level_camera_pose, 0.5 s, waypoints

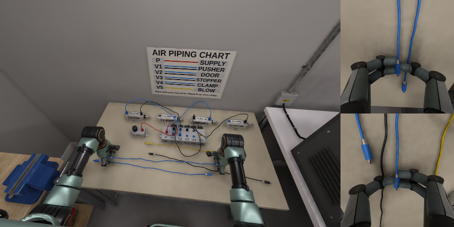R 252 764 308, 0 100 0, 4 0 100, 4, tips 0 -12 128, 12 8 130, -12 9 130. L -327 766 349, 0 100 0, -7 0 -100, 4, tips 0 12 128, 12 -8 130, -12 -9 130. Base. Camera 769, 0 75 66, 100 0 0
R563691327500600500504500600004t500500500i500500500m500500500 L418691337500600500493500400004t500500500i500500500m500500500 B500500500

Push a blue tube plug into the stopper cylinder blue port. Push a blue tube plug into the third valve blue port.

R555660330463593509522500597000t500515490i500487493m500487492 L425668337515599500499500400000t500485490i500513493m500514492
